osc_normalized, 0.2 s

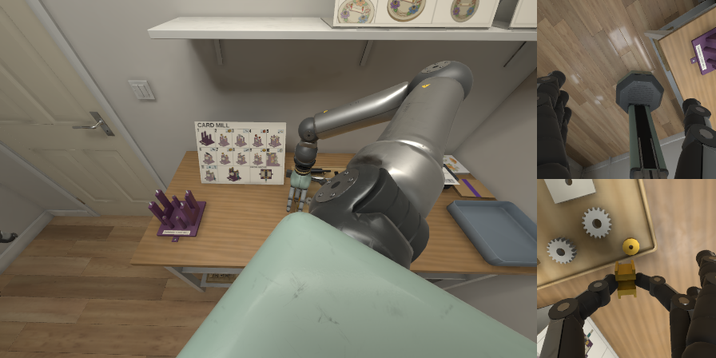R 272 -510 84, -1 2 -100, -35 94 3, 15, tips 0 -18 144, 23 82 144, 0 15 146, -23 80 145. L 594 191 373, 0 0 -100, 0 -100 0, 126, tips 0 76 145, 23 -74 147, 0 -74 147, -23 -74 147. Base. Head -54 48. Camera 100 -66 701, 39 -54 -75, -81 -59 0

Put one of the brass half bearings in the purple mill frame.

[0.285, 0.178, 0.033, 0.006, -0.004, -0.193, 1.00, 0.000, 0.000, 0.000, 0.000, 0.000, 0.000, 0.000, 0.000, 0.000, 0.000, 0.000, 0.000, 0.000, 0.000, 0.000, 0.000, 0.000, 0.000, -1.00, 0.000, 0.000, 0.000, 0.000, 0.000, 0.000, 0.000, 0.000, 0.000, 0.000, 0.000, 0.000, 0.000, 0.000, 0.000, 0.000, 0.000]
